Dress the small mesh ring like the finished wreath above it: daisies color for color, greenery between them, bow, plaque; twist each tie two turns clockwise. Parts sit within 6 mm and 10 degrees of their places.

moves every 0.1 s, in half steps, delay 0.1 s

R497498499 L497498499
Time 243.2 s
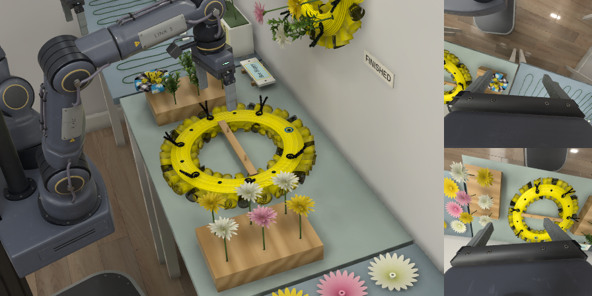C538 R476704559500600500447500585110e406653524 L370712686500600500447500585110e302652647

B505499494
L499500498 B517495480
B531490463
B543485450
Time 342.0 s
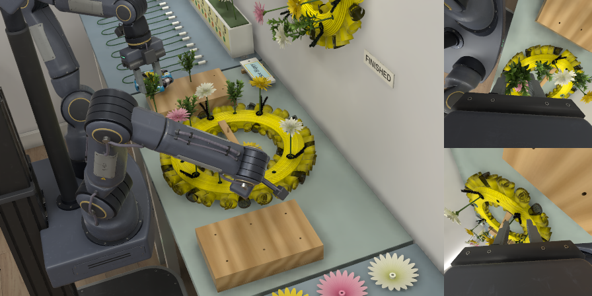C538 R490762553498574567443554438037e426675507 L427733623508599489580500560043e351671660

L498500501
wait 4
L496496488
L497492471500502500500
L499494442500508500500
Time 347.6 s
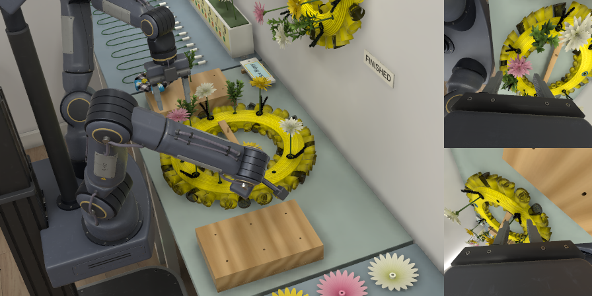C538 R490762553498574567443554438037e426675507 L443738612505599487595500532066e379671667

L500492605501480502500
L501494604500474500500
L502498605502468499500
L501500607502466499500
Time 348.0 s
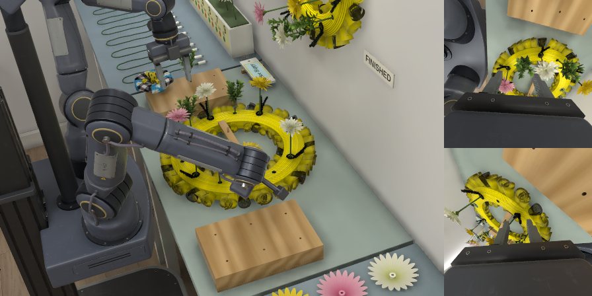C538 R490762553498574567443554438037e426675507 L444736635506599487589500545066e365670665

L500504605501466502500
L501506604501466502500
L501510607502466499500
L501512607502468499500
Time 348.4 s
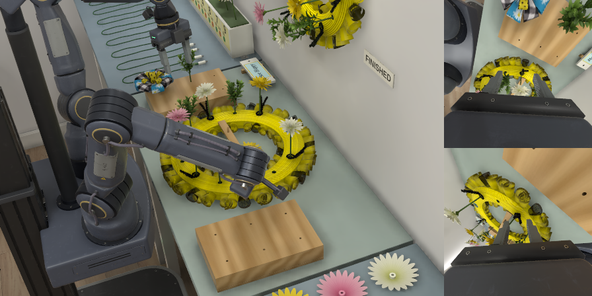C538 R490762553498574567443554438037e426675507 L444737658509599489575501566066e361670663

L501514604500474500500
L502516601500480500500
L500518595502486499500
L499518583
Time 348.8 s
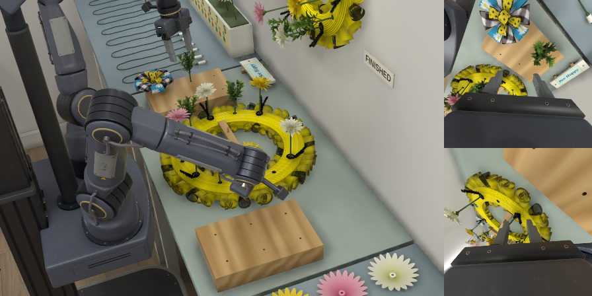C538 R490762553498574567443554438037e426675507 L445740681511599491560501580066e364670665

L500516563
L500514542
L499508520
hold
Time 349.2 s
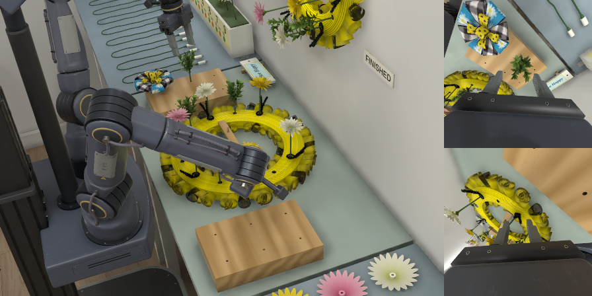C538 R490762553498574567443554438037e426675507 L446744695512599492558500582066e368672669

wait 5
L499498498
hold
L499500498
hold
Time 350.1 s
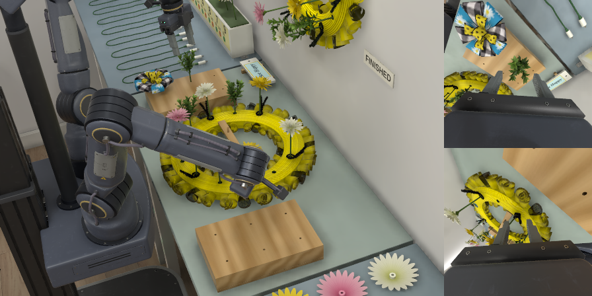C538 R490762553498574567443554438037e426675508 L446744696512599492558500582066e368672669

hold
L499516496
L501536494
L502548496
L502548496
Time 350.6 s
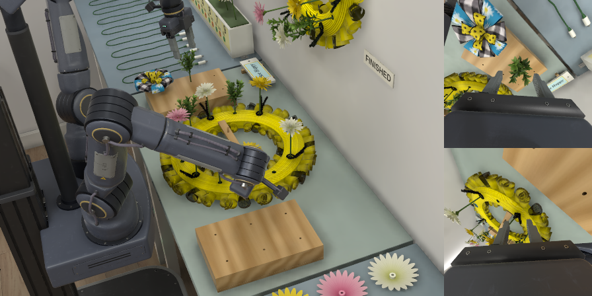C538 R490762553498574567443554438037e426675508 L446748695512599492558500582066e369672670

L502538496
L502526496500500500500
L501512497
hold
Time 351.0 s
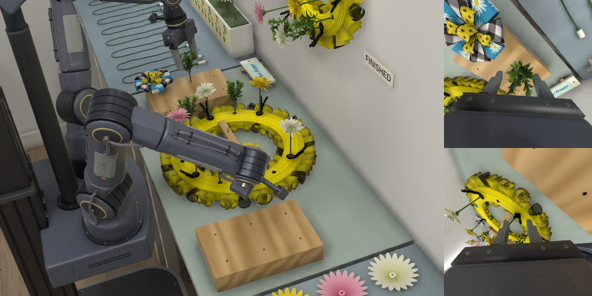C538 R490762553498574567443554438037e426675508 L447757694512599492558500582066e371673672

hold
L498498501500500500477
hold
L497500499
hold
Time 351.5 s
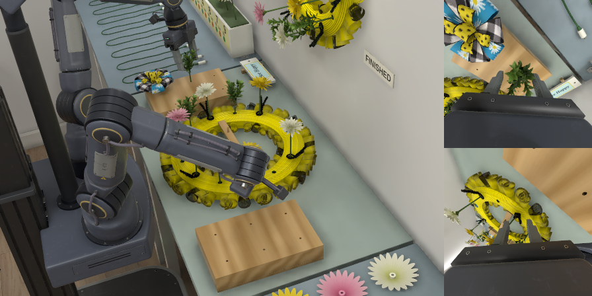C538 R490762553498574567443554438037e426675507 L447758694511599492558500582055e372673673

hold
hold
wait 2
L497476499
L497452499
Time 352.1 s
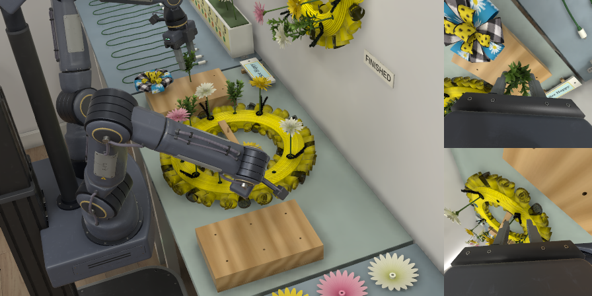C538 R490762553498574567443554438037e426675507 L447758694511599492558500582044e372673672

L499442498
L501446497
L502446489500498500500
L503446473
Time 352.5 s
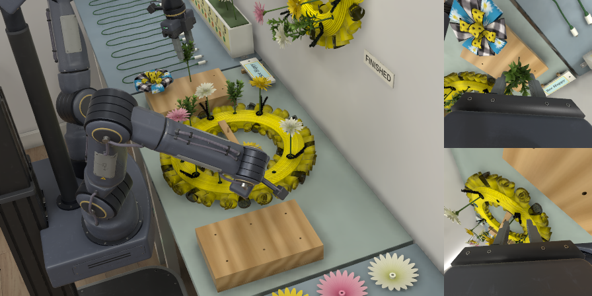C538 R490762553498574567443554438037e426675507 L447747694511599492558500582044e369672670

L509438453500494500500
L513428435500488500500
L518430424500484500500
L523436418500482500500
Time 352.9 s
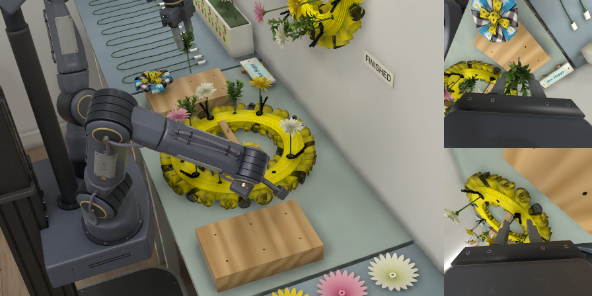C538 R490762553498574567443554438037e426675507 L449733684512599493553500585044e367671667

L529444412500480500500
L532450410500480500500
L535458407500478500500e543506516
L537468406500476500500
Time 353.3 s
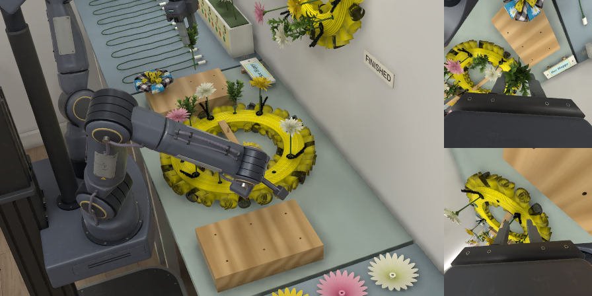C538 R490762553498574567443554438037e426675507 L456720665513599495541500591044e370671668

L540476404497474499500
L543482400497474499500
L543490404500474500500
L544496406500474500500
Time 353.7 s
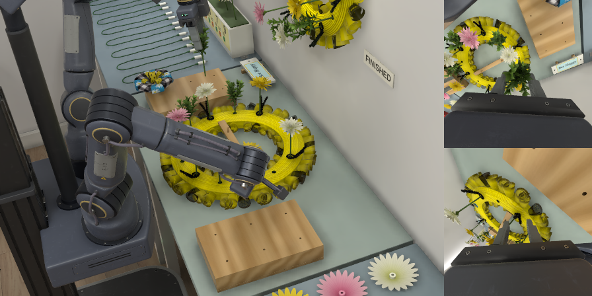C538 R490762553498574567443554438037e426675507 L465715644513599497523500597044e384673669

L546502402499472498500
L548510404499472498500
L549516405499474498500
L549520410500474500500
